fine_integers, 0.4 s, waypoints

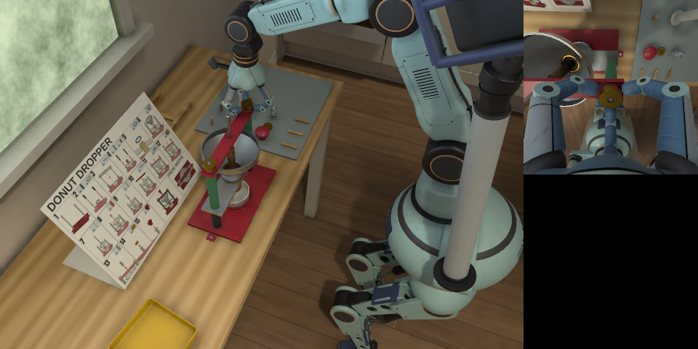R 479 -13 247, 0 1 -100, -50 -86 -1, 37, tips 0 -27 132, 23 13 132, -23 13 132. Base. Camera 86 862 1120, 24 -60 -77, -93 -37 0
47897,-1310,24652,-30259,8149,13,3680,0,-2684,13246,2255,1284,13245,-2287,1322,13247,0,0,0

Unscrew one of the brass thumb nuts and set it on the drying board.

47877,-1305,24662,-25051,18920,73,2640,0,-2184,13246,1855,1084,13245,-1794,1057,13247,-2,5,0
